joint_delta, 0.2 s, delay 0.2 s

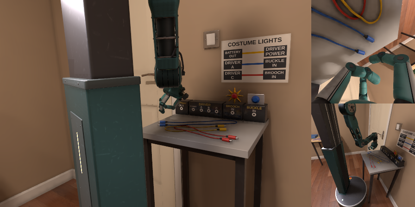R joints -52 15 92 -15 -105 -99, 283 320 48, -36 23 -90, -76 49 43, 35, tips 0 29 107, 21 12 136, -21 12 136. Torso joints 731. Base. Camera -265 -487 273, 52 84 -18, 84 -54 -5

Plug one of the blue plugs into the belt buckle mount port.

R503494432499568524501t500501499i500500500m500500500
